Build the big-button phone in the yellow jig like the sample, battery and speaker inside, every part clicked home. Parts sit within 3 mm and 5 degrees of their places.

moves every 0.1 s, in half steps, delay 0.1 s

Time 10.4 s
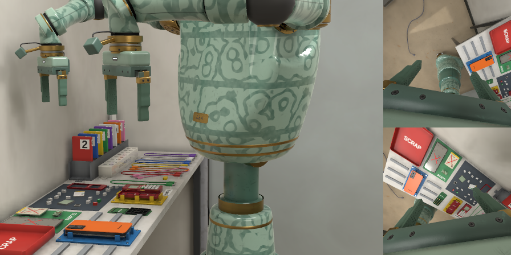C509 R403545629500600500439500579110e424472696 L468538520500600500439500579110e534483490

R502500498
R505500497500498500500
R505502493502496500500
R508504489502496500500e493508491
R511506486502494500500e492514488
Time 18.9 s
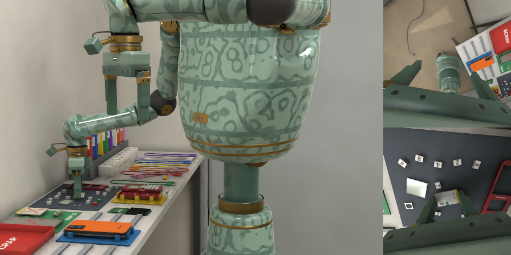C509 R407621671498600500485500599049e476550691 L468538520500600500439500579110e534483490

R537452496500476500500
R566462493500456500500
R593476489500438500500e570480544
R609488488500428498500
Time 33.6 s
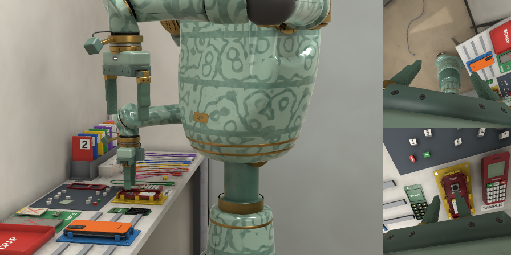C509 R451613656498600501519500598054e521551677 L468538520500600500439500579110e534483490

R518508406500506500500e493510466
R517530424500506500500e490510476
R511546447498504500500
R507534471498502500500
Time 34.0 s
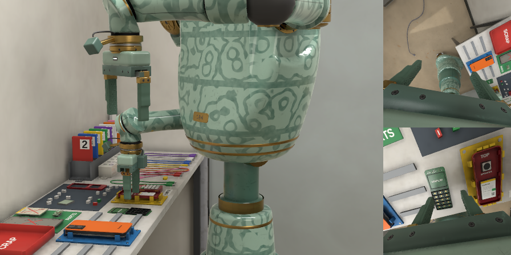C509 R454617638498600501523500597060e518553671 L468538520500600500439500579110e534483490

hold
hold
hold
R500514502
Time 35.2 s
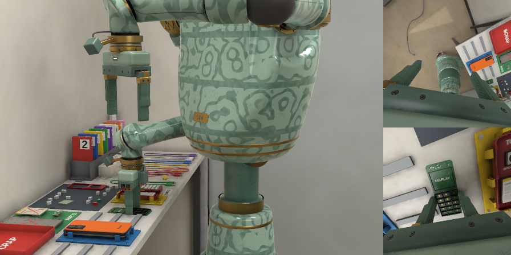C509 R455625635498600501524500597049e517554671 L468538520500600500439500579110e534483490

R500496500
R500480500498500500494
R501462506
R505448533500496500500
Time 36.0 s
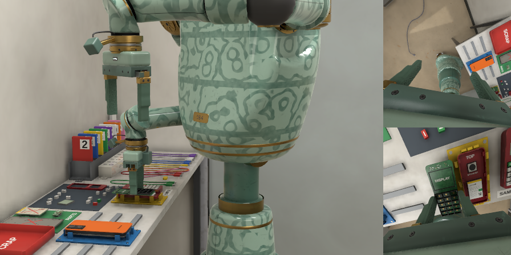C509 R457613654498600500519501598049e524547684 L468538520500600500439500579110e534483490

R512516585502494500500
R508512548502496500500
hold
hold
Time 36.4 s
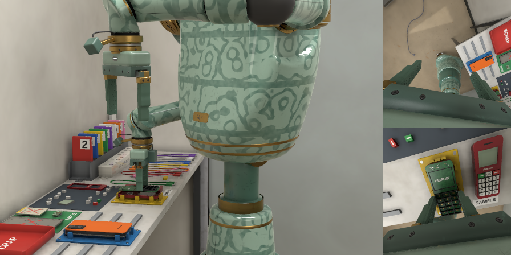C509 R459616665498600500516500599049e525542692 L468538520500600500439500579110e534483490

hold
hold
hold
R502506498
R502514498
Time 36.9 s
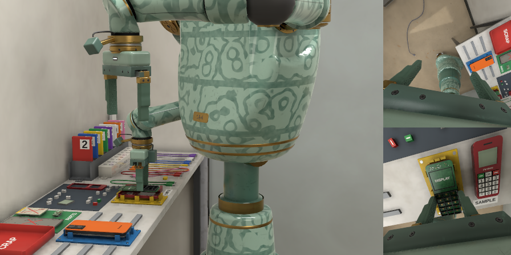C509 R459616665498600500516500599049e525542692 L468538520500600500439500579110e534483490

R502516498
R500514500
R500508500
hold
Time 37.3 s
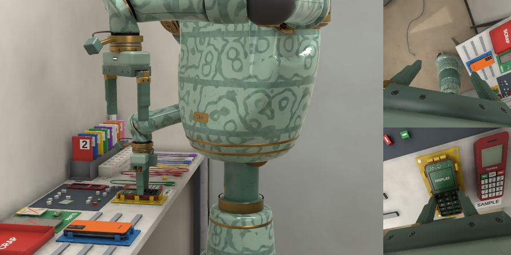C509 R459619665498600500516500599049e525542692 L468538520500600500439500579110e534483490

hold
R500502500498500500510
R500502500498500500509
hold
hold
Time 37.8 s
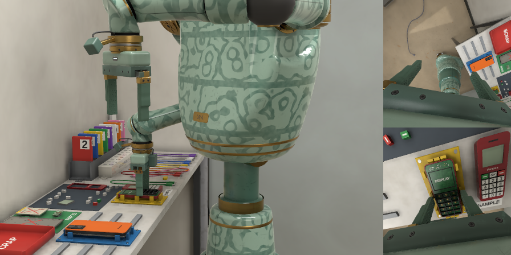C509 R459619665498600500516501599059e524542692 L468538520500600500439500579110e534483490

R502494500
R502484500
R498480502
R491488503
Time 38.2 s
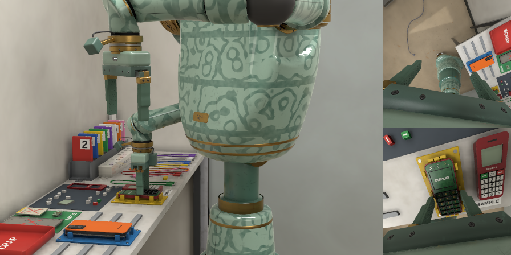C509 R459617665498600500516501599058e525542692 L468538520500600500439500579110e534483490

R490494500
hold
hold
hold
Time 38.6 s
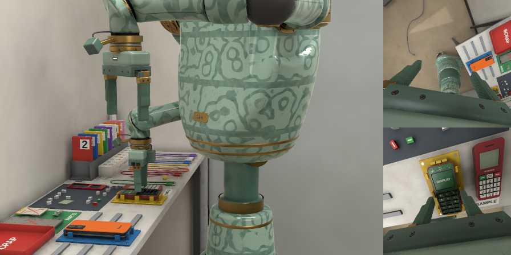C509 R458616665498600500516501599058e524542692 L468538520500600500439500579110e534483490

R500500500500498500460
R500500500500498500460
R500500500500500500460
R502500502500500500475
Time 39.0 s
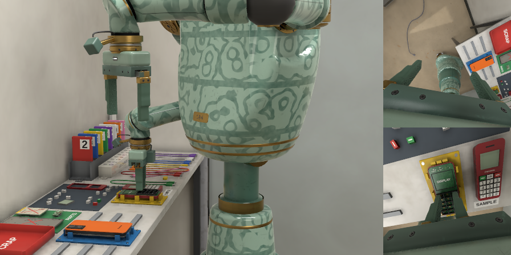C509 R458616665498600500515501599017e524542693 L468538520500600500439500579110e534483490

hold
hold
R500502500
R500510500
R500514500
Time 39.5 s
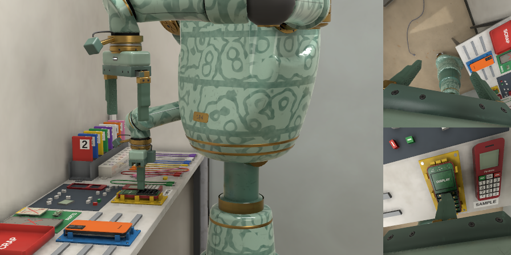C509 R458617665498600500515501599000e524542693 L468538520500600500439500579110e534483490

R500516500
R500518500
R500522500
R502526500
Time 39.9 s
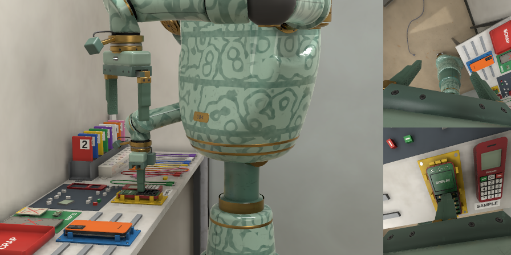C509 R458618665497600500515500599000e523543692 L469538519500600500439500579110e534483490

hold
hold
R500506500
R498490500
R482478497500502500500
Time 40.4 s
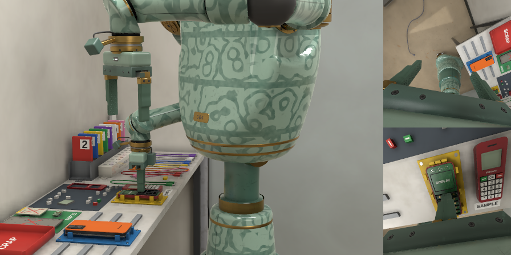C509 R458618665498600500515500599000e523543692 L468538520500600500439500579110e534483490

R463472494500506500540
R431478489500508500540
R403486484500510500538
R385492483500512500500
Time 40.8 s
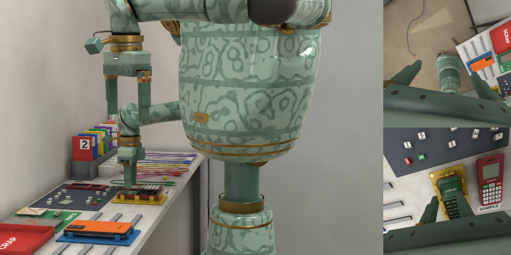C509 R444613663498600500520500598051e513549689 L468538520500600500439500579110e534483490

R381496482500512500500
R381498482500514500500
R381500482500514500500
R385506483500512500500
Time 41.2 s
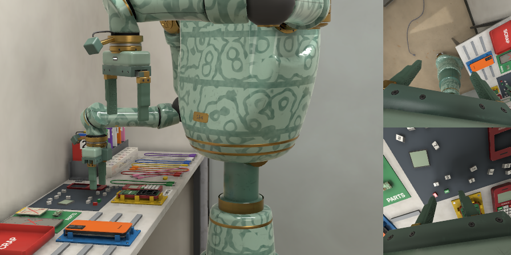C509 R419613659499600500530500595051e489556680 L468538520500600500439500579110e534483490

R393514484500510502500
R421528489502508502500
R453538492502506502500
R478528496
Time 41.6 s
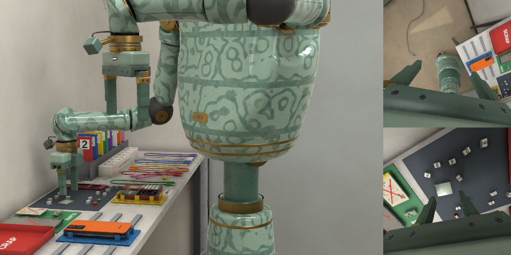C509 R402617656499600501536500593051e474555675 L468538520500600500439500579110e534483490

hold
hold
hold
hold
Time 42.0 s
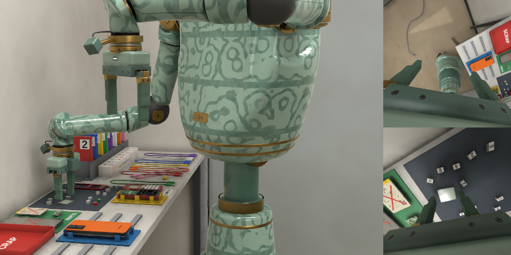C509 R400620656498600501537500593051e471555674 L468538520500600500439500579110e534483490

hold
R502512500
R502524500
R502522500
R502514498
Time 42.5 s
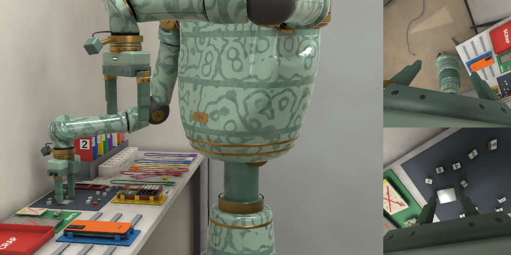C509 R400623656498600501537500593051e470555674 L468538520500600500439500579110e534483490

R502506498
R502502500500500500487
hold
hold
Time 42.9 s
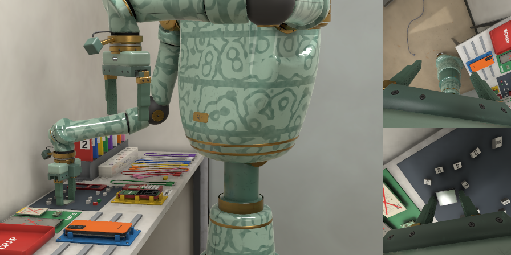C509 R400624656498600501537500593041e470555674 L468538520500600500439500579110e534483490

R500500500
R500498500500500500494
R500488500
R502472500
R521456506500498500500
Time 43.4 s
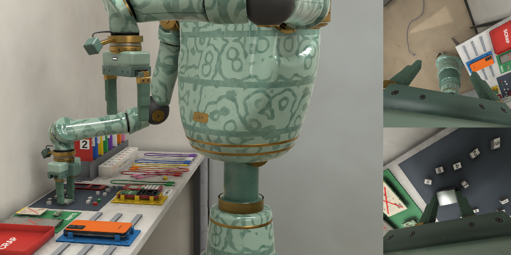C509 R400621656498600501537500593041e471555674 L468538520500600500439500579110e534483490

R545448509498494500500
R578458517500490500500
R606476524500486498500
R621490528500484498500
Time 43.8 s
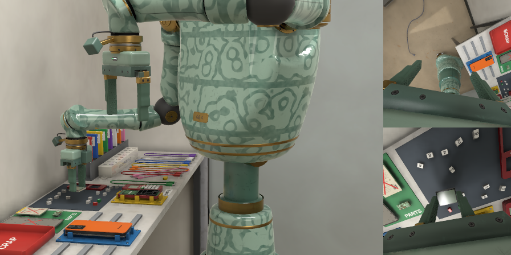C509 R412613658497600501532500595041e481556678 L468538520500600500439500579110e534483490

R625498527500484498500
R623504527500484498500
R617508526500486498500
R592510521500488500500
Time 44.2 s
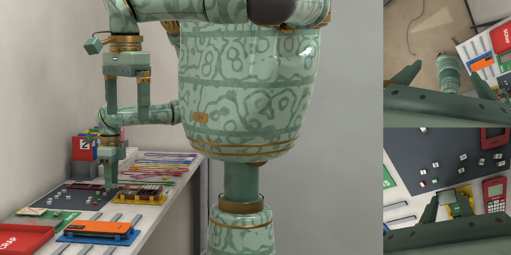C509 R441614665498600501519500598041e510550689 L468538520500600500439500579110e534483490

R561512512500492500500
R530510505
R508504501
hold
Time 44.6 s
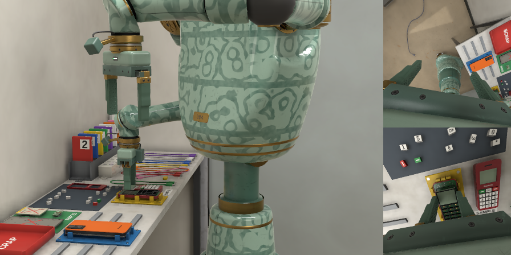C509 R449615666498600500515500599041e517546691 L468538520500600500439500579110e534483490

hold
R502498500500500502500
R502498500499500504500
R502500500499500504500
R500500500
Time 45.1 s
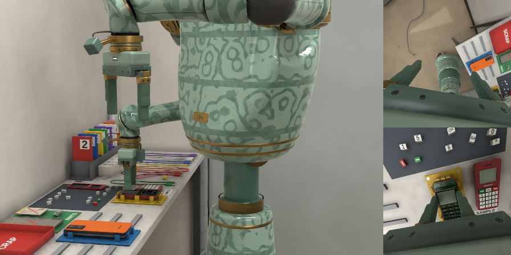C509 R449615666497600500515500599041e518546692 L468538520500600500439500579110e534483490

hold
hold
R500508500
R500514500
R500516500
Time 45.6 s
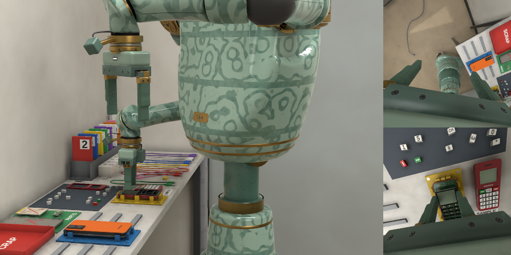C509 R449617666496600500516501599041e518546692 L468538520500600500439500579110e534483490

R500512500
R500508500
hold
hold
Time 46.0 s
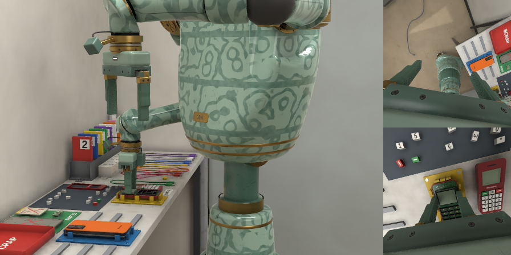C509 R449618666496600500515501599041e518546691 L468538520500600500439500579110e534483490

R500502500500500500510
R500502500500500500509
hold
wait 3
R500496500
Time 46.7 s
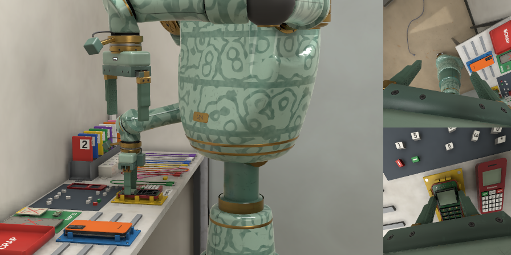C509 R449619666496600500515501599050e517546691 L468538520500600500439500579110e534483490

R500488500
R500482500
R500486500500500498500
R498492500499500496500
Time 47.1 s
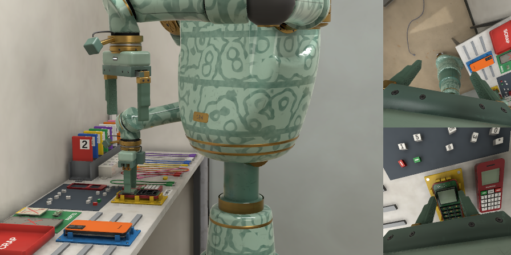C509 R449616666496600500515500599050e518546692 L468538520500600500439500579110e534483490

R498496500
hold
hold
R500500500500500500460
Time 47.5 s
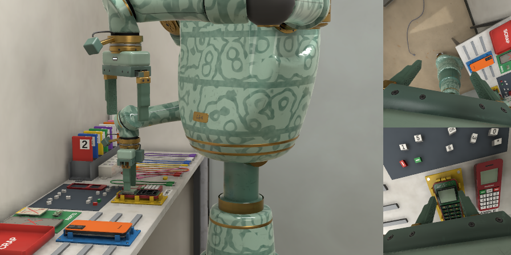C509 R449616666498600500515501599050e517546692 L468538520500600500439500579110e534483490

R500500500500500500460
R500498500500500500460
R500498500500500500483
hold
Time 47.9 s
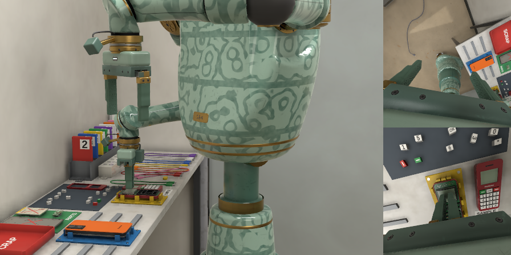C509 R449616666498600500515501599000e517546692 L468538520500600500439500579110e534483490

hold
R500504500
R502510500
R502516500
R502518502
